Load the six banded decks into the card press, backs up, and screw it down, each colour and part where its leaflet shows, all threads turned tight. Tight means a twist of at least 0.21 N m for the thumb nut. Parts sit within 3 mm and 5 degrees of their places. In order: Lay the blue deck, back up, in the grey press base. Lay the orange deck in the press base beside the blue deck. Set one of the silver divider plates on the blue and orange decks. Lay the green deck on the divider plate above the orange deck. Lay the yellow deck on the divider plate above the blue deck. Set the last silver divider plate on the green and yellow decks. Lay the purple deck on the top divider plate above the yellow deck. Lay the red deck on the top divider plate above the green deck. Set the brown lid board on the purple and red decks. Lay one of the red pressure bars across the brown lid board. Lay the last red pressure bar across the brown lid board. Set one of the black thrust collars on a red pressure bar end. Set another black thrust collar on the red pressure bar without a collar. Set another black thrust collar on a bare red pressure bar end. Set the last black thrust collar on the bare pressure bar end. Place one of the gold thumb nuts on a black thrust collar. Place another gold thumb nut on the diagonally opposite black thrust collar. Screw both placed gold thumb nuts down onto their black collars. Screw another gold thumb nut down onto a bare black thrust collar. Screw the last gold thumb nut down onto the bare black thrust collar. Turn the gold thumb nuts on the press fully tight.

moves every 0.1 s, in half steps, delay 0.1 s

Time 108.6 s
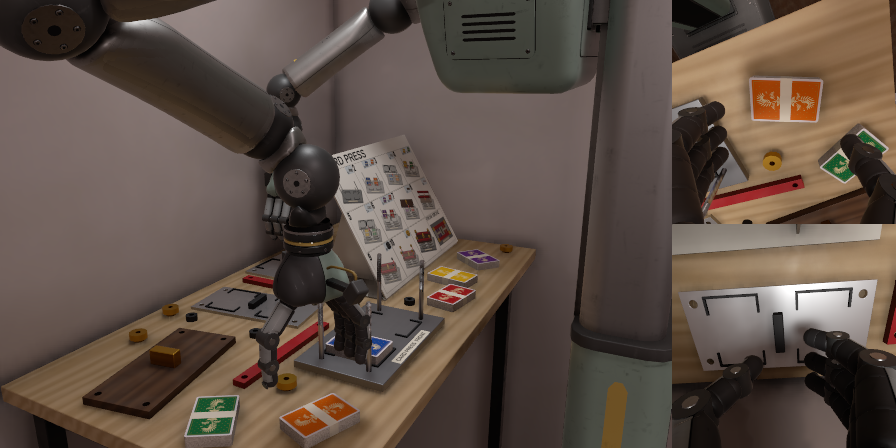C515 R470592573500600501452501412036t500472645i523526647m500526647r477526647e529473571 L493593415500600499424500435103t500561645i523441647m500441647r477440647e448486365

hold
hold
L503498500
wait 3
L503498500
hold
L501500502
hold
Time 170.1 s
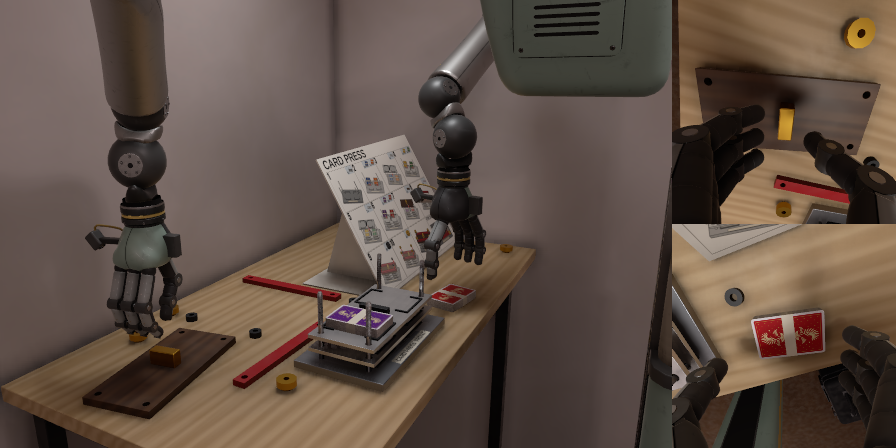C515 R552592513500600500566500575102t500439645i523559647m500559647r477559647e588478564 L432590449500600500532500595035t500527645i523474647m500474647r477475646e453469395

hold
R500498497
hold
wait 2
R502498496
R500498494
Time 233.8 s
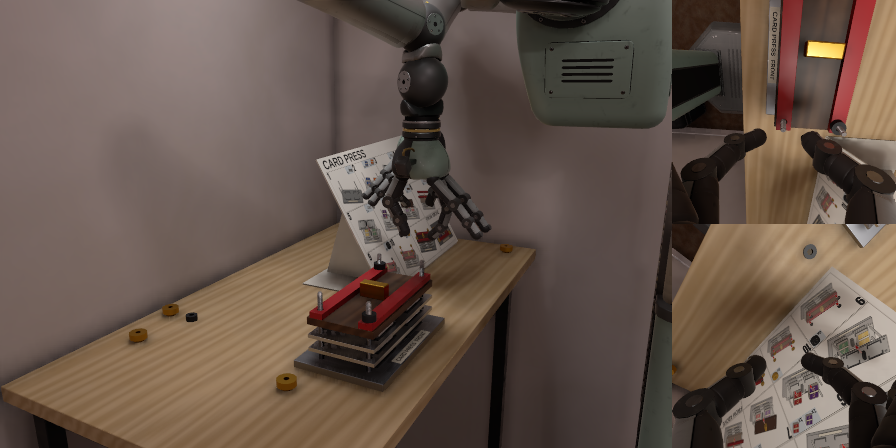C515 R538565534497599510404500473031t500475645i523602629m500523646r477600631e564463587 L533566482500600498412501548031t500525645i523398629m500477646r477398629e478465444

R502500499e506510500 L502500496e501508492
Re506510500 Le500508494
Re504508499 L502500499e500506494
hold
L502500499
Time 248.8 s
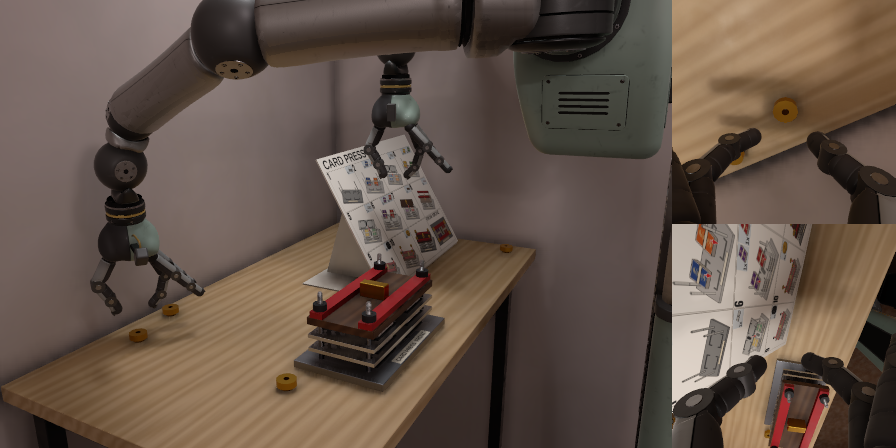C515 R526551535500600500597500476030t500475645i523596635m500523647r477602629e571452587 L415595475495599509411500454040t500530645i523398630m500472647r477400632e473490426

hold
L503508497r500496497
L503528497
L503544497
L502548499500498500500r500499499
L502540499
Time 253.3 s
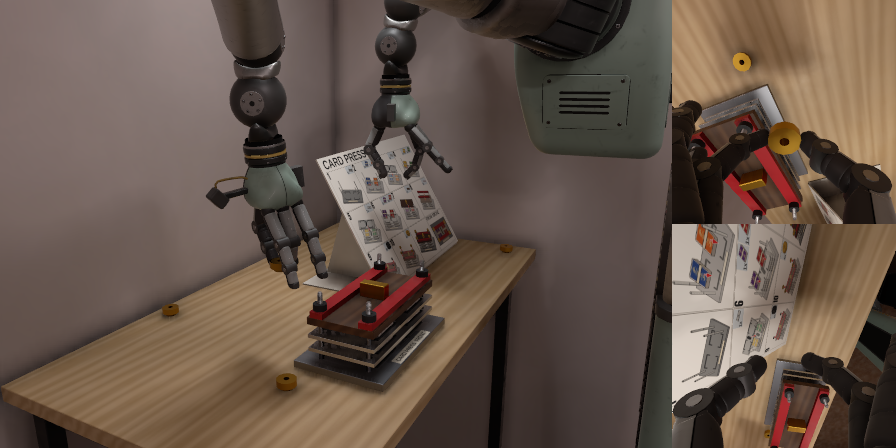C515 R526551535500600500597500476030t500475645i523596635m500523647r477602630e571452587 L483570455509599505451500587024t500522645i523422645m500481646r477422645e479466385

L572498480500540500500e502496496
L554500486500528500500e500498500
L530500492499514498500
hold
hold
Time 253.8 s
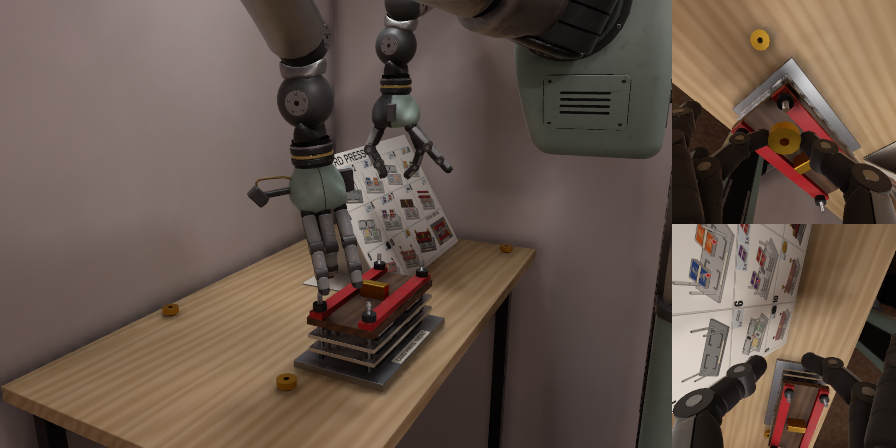C515 R526551535500600500597500476030t500475645i523596635m500523647r477602629e571452587 L495570452510599503472500596024t500522645i523422645m500481646r477422645e479465385

hold
hold
hold
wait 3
L494514500
L489530496497500500500
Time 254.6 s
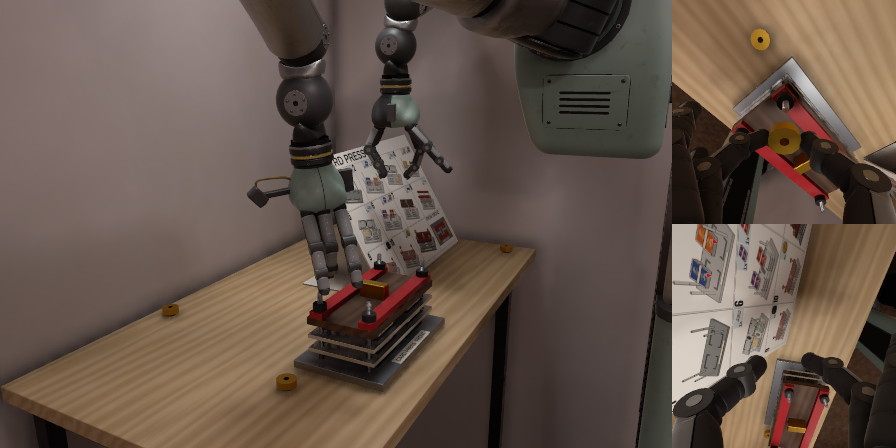C515 R526551535500600500597500476030t500475645i523596635m500523647r477602629e571452587 L494571452510599503471500596024t500522645i523422645m500481646r477422645e479466385

L490530498
L497522500
L500516500500500500500
L502510499
hold
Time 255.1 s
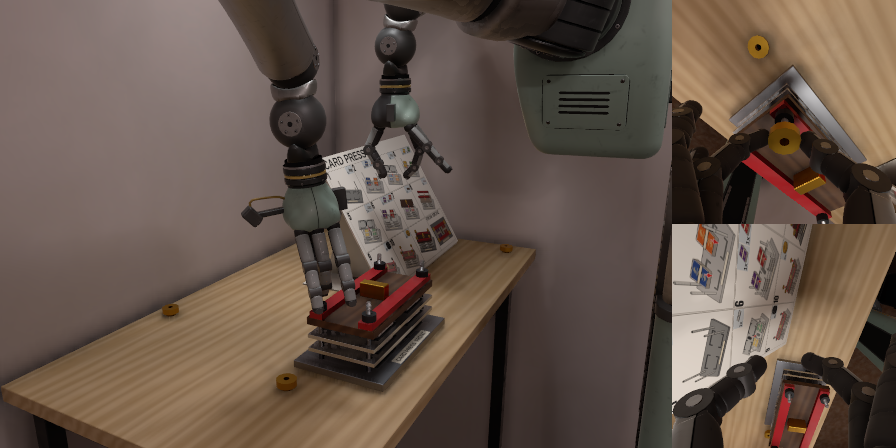C515 R526551535500600500597500476030t500475645i523596635m500523647r477602629e571452587 L493578452511599501471502596024t500522645i523422645m500481646r477422645e477469387

L503500500
hold
hold
L502506499
L502514499
L503510500
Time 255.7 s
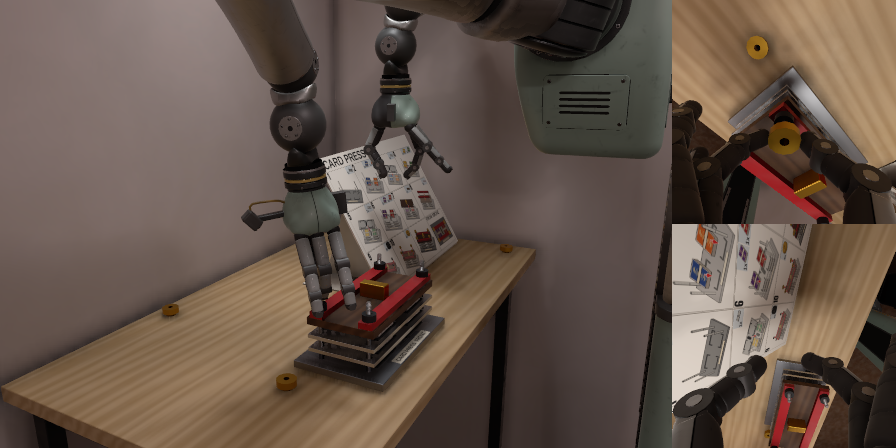C515 R526551535500600500597500476030t500475645i523596635m500523647r477602629e571452587 L493579451510599501471502596024t500522645i523422645m500481646r477422645e477470387

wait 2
L503502500t500497499m500505498
Lt500501500m500501500
Lm500499500
L503500500t500501500
L503496500t500501500m500499500
L502490499t500502500m500499500
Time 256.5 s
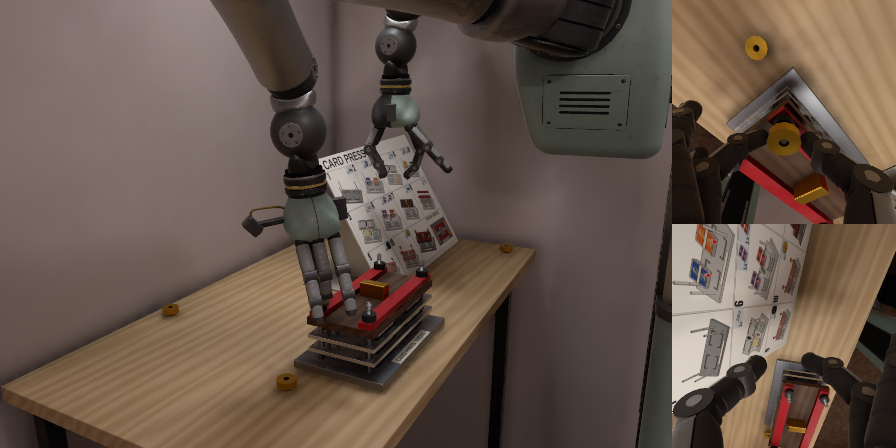C515 R526551535500600500597500476030t500475645i523596635m500523647r477602629e571452587 L493580452510599501471502596027t500523645i523422645m500479647r477422645e477471387

L500470500500496500500t500506500i500498499m500495500r500498499
L492452507500488500500t500507500i500488493m500493500r500487493
L467458526501470502500t500505500i500483491r500483490
L438474545501450502500i500484490r500483489
L425488554501440502500i500486490r500488492
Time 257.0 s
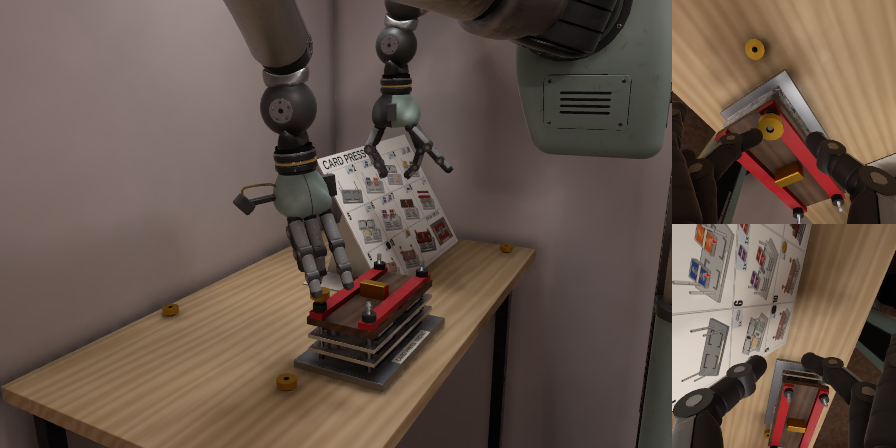C515 R526551535500600500597500476030t500475645i523596635m500523647r477602629e571452587 L483571458509599505445501584040t500530645i523405636m500472647r477405636e477467387

L422498557503438503500i500494495r500491493
L422502557504438502500i500496497r500494495
L424504555504440502500
L425508557504440502500i500496497
L425510557504440502500i500496496e489514557
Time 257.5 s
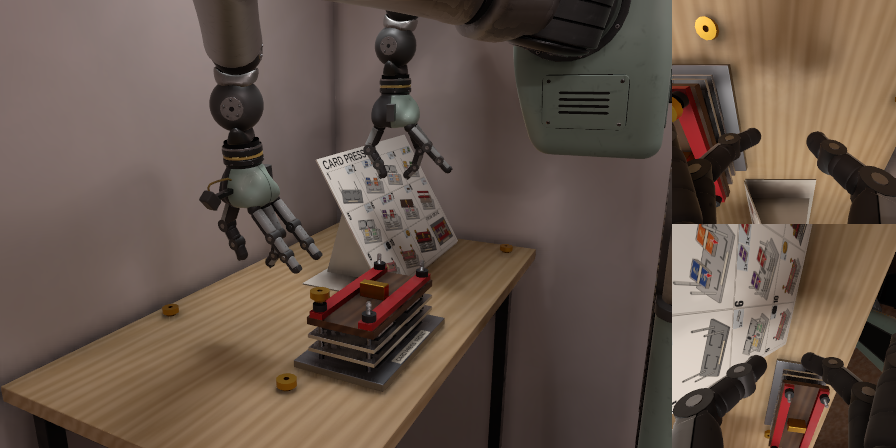C515 R526551535500600500597500476030t500475645i523596635m500523647r477602629e571452587 L460573474503599511408499539040t500530645i523401633m500471647r477398630e474471398

L425516554504440502500i500496496
L428520554504440502500
L428526554505438503500i500498498
L428532554505438503500
L430540550504440502500
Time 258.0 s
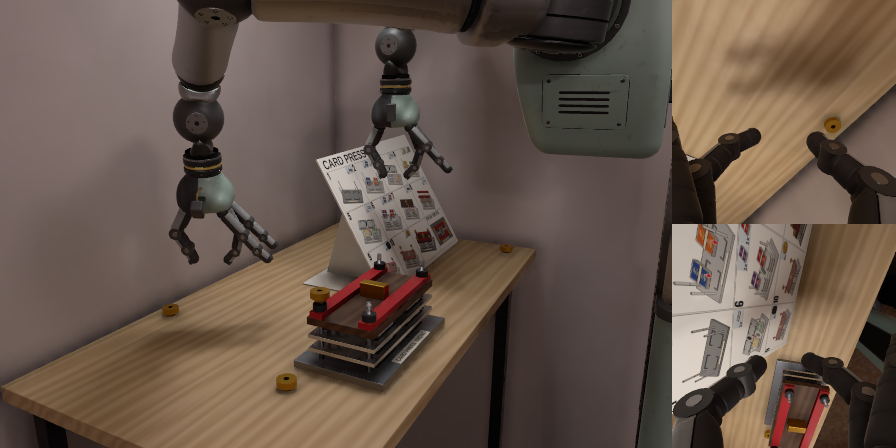C515 R526551535500600500597500476030t500475645i523596635m500523647r477602629e571452587 L439581489495599514402498481041t500530645i523403634m500471647r477398630e472478415

L431544549506440500500i500495495
L435548548507440502500
L441548545507444502500
L453540535504454502500
L467530523503468500500
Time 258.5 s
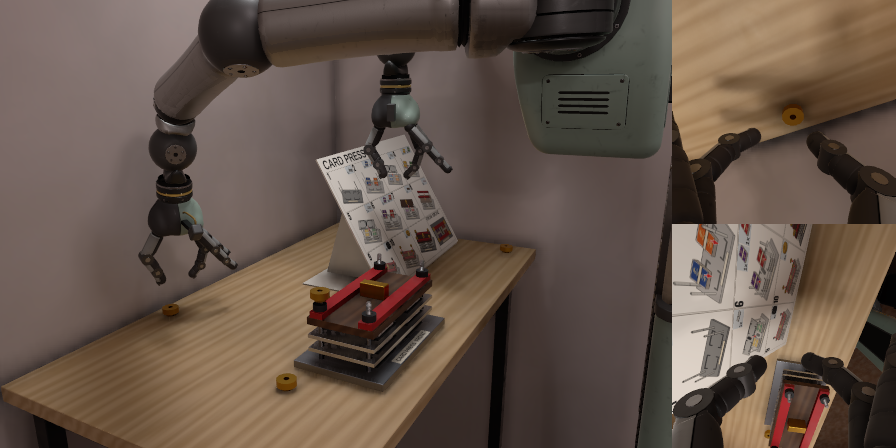C515 R526551535500600500597500476030t500475645i523596635m500523647r477602629e571452587 L424593500489598514421500438041t500530645i523402634m500471647r477398630e475492435

L485514510501484502500
L498502501
hold
L503498497501500502500
hold
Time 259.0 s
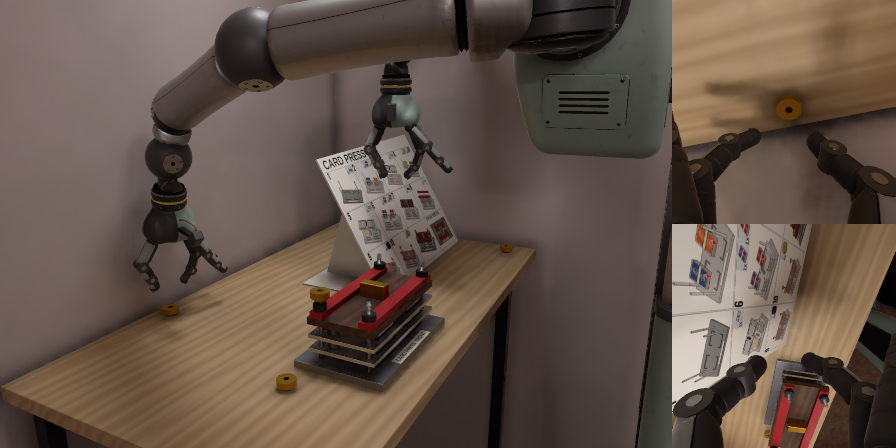C515 R526551535500600500597500476030t500475645i523596635m500523647r477602629e571452587 L421595501487598514426500433041t500530645i523402633m500471647r477398630e476494439

hold
L502516496
L502536493
R502498499 L502546493
L500544494
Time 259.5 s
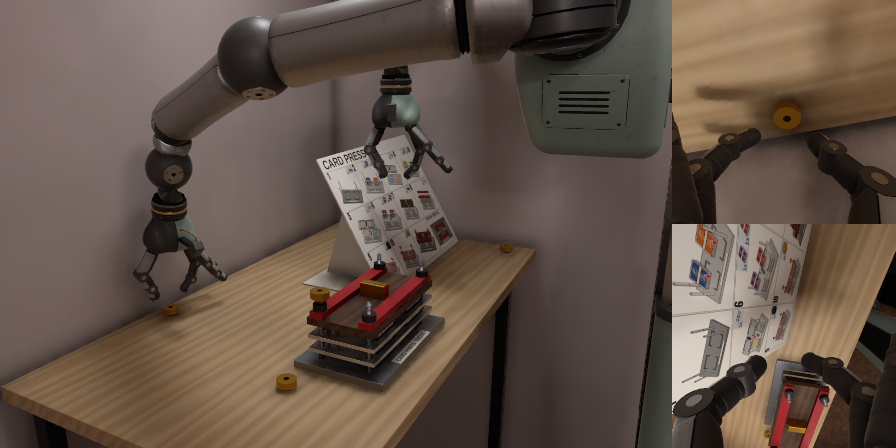C515 R526551535500600500597500476030t500475645i523596635m500523647r477602629e571452587 L421603500487598514426500433041t500530645i523402633m500471647r477398630e477499441

L502534496
L503522497
L503508497
hold
hold
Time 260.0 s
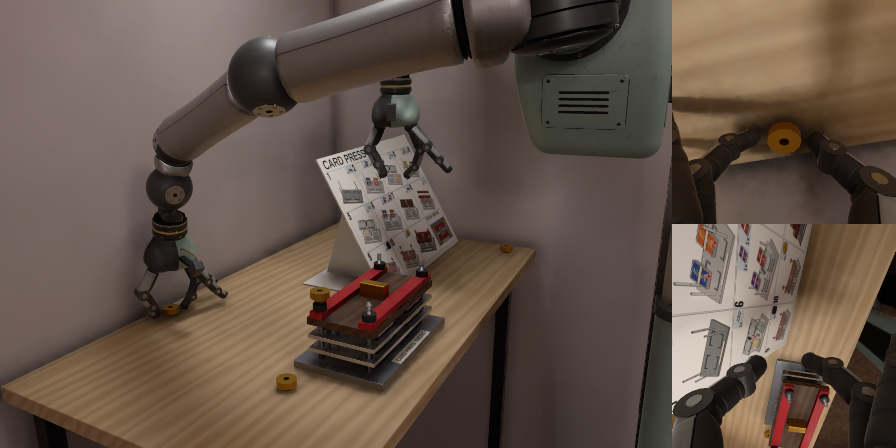C515 R526551535500600500597500476030t500475645i523596635m500523647r477602629e571451587 L421608500487598514426500433040t500530645i523402633m500471647r477398630e479503443

hold
hold
hold
L505496496
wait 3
L503500497t500497500m500504500
Lt500495500m500505500
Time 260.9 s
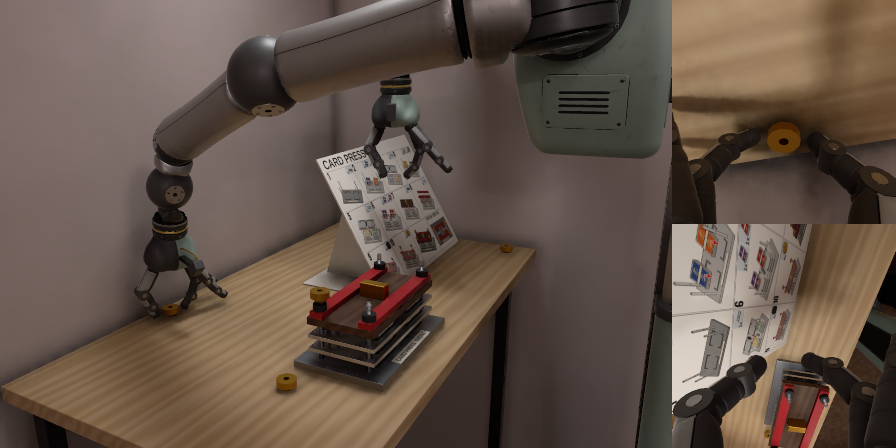C515 R526551535500600500597500476030t500475645i523596635m500523647r477602629e571451587 L421607500487598514426500433040t500530645i523402633m500472647r477398630e479502443

Lm500505500
Lt500495500m500505500
Lt500495500m500505500
Lt500495500m500505500
Lt500495500m500505500
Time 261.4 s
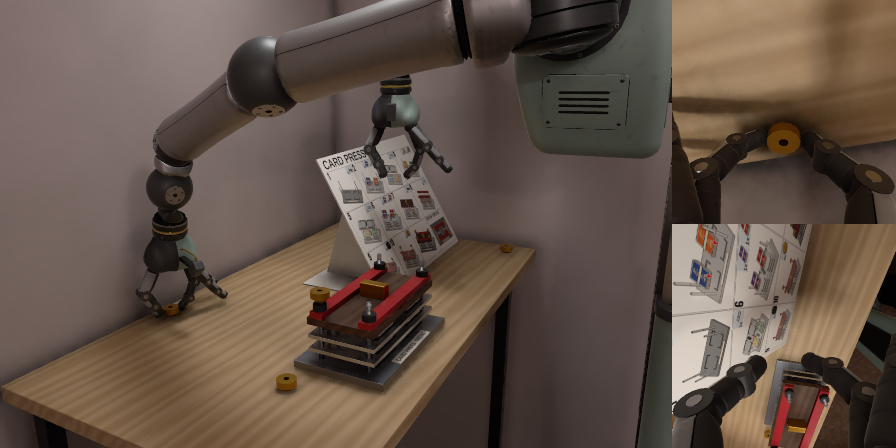C515 R526551535500600500597500476030t500475645i523596635m500523647r477602629e571451587 L421608500487598514426500433027t500523645i523402633m500479647r477398630e479503443

Lt500499500m500502500
L503496497t500497499i500496497m500507498r500501500
L503490497t500494498i500499500m500511496r500504504
L507466496500498500500i500504503r500507506
L515442495500496500500t500492498i500507506m500511497r500508506
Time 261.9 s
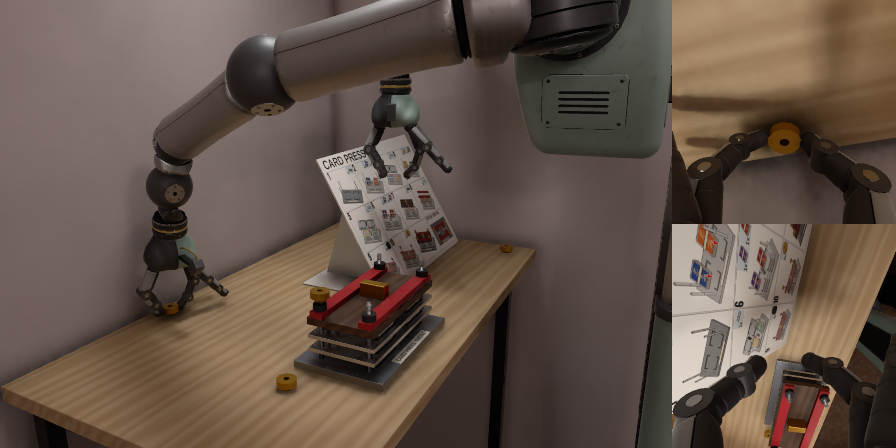C515 R526551535500600500597500476030t500475645i523596635m500523647r477602629e571452587 L421605500487598514426500432024t500522645i523402633m500481647r477402633e478500441

L539426493500492500500i500507505m500510497r500507505e477448451
L562422489500488500500i500504503r500506504e478446440
L575422486500486500500t500493498i500503502r500506504e483454441
L580430486500486500500i500504503r500507504
L585436488499486498500i500502501
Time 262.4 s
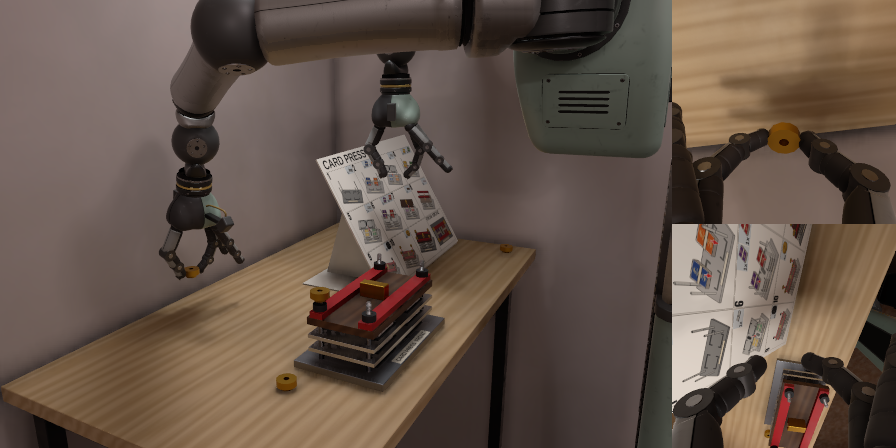C515 R526551535500600500597500476030t500475645i523596635m500523647r477602629e571451587 L439583497484598513435500424023t500522645i523411640m500480647r477414641e472487423

L587442488499486498500
L595450487499486498500r500504502
Re497504500 L599458486499486498500r500504502e499470490
L602468486499484498500e501450502
L602478486499484498500r500504502e503448513
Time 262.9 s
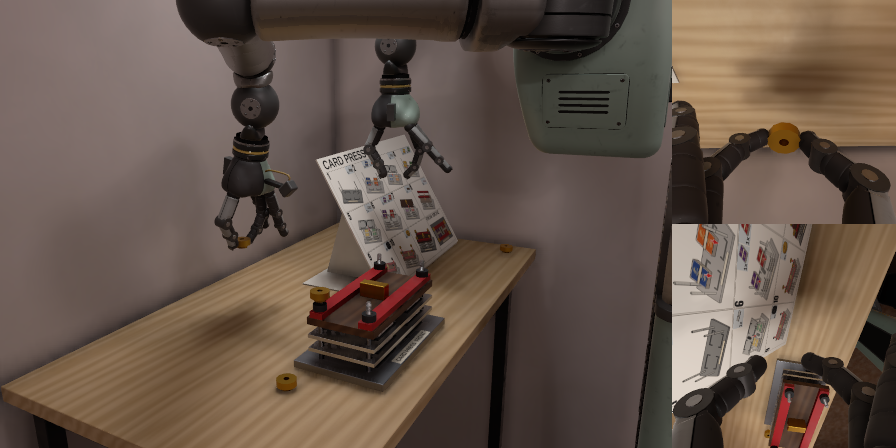C515 R526551535500600500597500476030t500475645i523596635m500523647r477602629e571452587 L462572495483598511445500416023t500522645i523416643m500480647r477419644e472478417

L607486487499486498500e507450526
L605492487499486498500e509454535
L606496485499486498500e510464542
L606498485500486500500e512466551
L606500482500486500500e517468559
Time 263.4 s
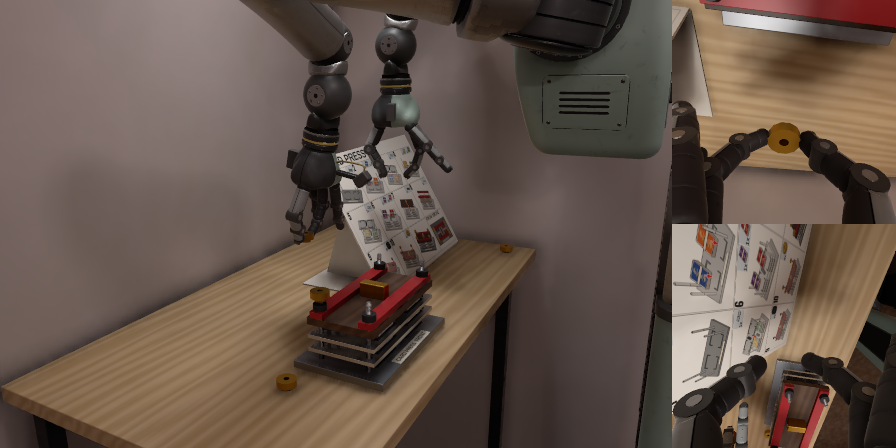C515 R526551535500600500597500476030t500475645i523596635m500523647r477602629e571452587 L492570491482598508457500410023t500522645i523416643m500480647r477421645e474466427

L605500484500486500500e521476567
L605500487499484498500e528472579
L602498486499484498500e535474583
L603500485500486500500e539486588
L597500487500488500500e551478590
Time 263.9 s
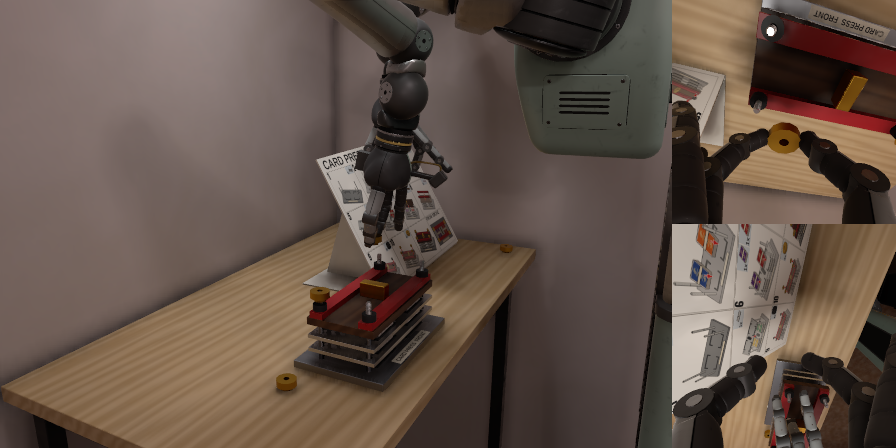C515 R526551535500600500597500476030t500475645i523596635m500523647r477602629e571452587 L523570487481598506471500404023t500522645i523416643m500480647r477421645e483459450

L580500489500488500500e550478576
L559500489500490500500e532492549
L530498492e515498521
Le501500502
hold
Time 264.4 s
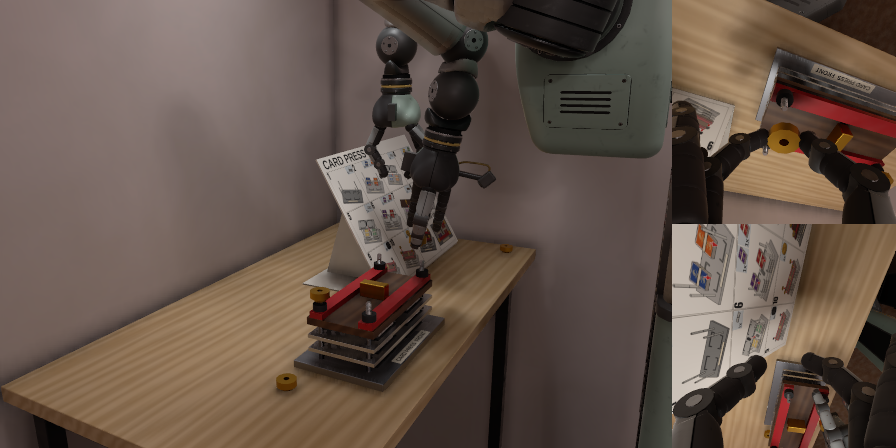C515 R526551535500600500597500476030t500475645i523596635m500523647r477602630e571452587 L534570486481598504476500403023t500522645i523416643m500480647r477421645e492456463

hold
hold
hold
hold
L502500499
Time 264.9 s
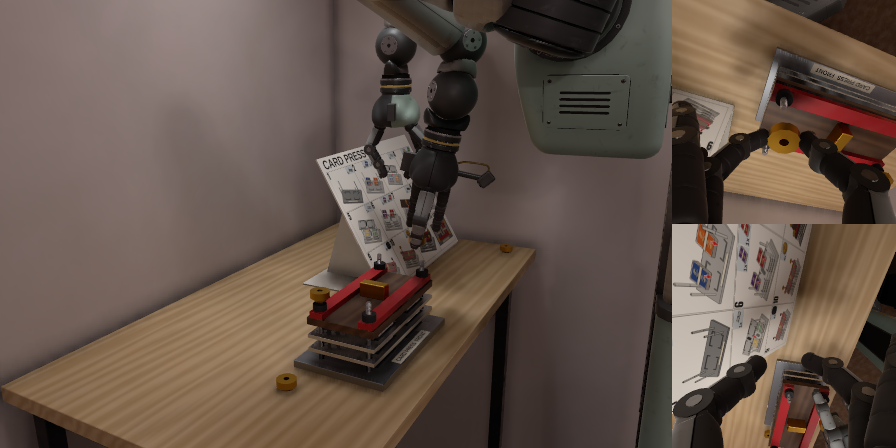C515 R526551535500600500597500476030t500475645i523596635m500523647r477602629e571452587 L533570486481598504476500403023t500522645i523416643m500480647r477421645e492456463

hold
hold
hold
L510514497
L517528496503500500500
L513528497
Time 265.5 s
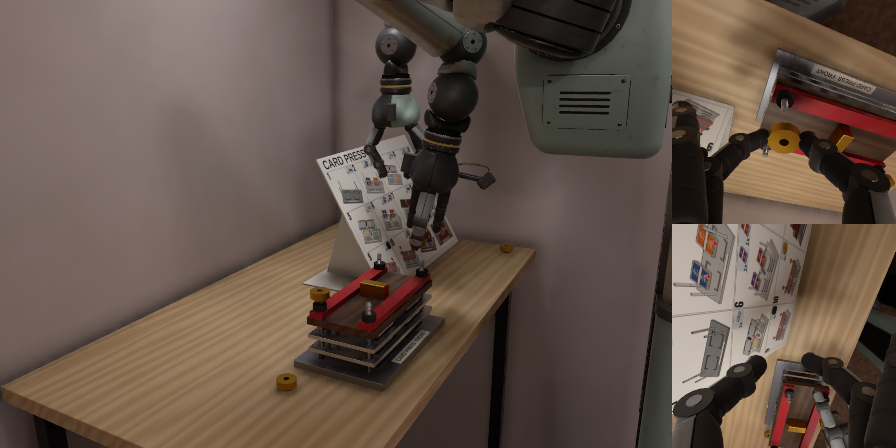C515 R526551535500600500597500476030t500475645i523596635m500523647r477602629e571452587 L535573486481598505476500403023t500522645i523416643m500480647r477421645e492460465

L507522496
L503516497
L502510496
L500504497
hold
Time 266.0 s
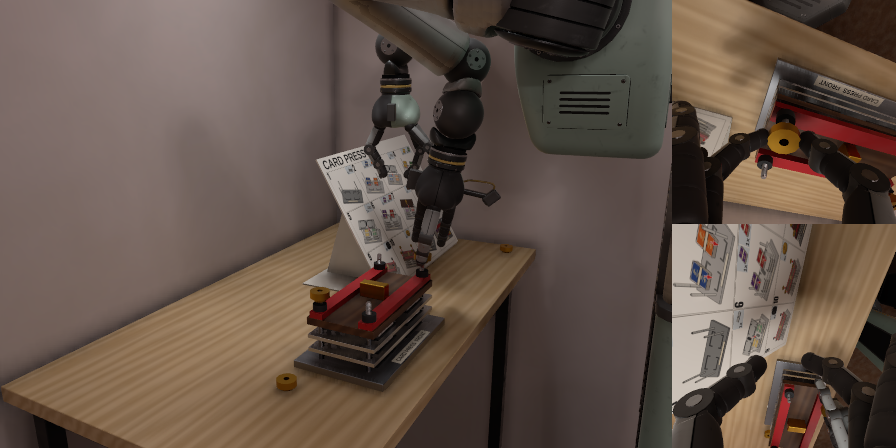C515 R526551535500600500597500476030t500475645i523596635m500523647r477602629e571452587 L536577486481598505476501403023t500522645i523416643m500480647r477421645e493463467

hold
hold
hold
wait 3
L500508497
L500516497
